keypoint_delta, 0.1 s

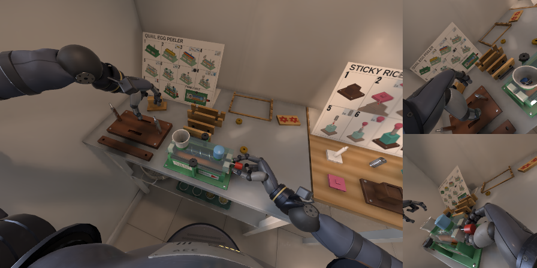R 118 467 228, -93 19 30, 30 -1 95, 15, tips 8 31 124, 22 61 124, 7 59 124, -10 43 56, -22 42 51. L -179 351 380, 0 100 0, -51 0 -86, 66, tips 15 -6 124, 23 -87 125, 7 -88 125, -10 -41 66, -22 -39 60. Base. Head 6 52. Camera 544, 0 79 61, 100 0 0

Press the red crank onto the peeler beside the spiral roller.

R500500500496500487504500512t504491500i500510501m500509501r500498504l500499504 L499500500498500496502500504t500500500i500500500m500500500r500500500l500500500 B500500500
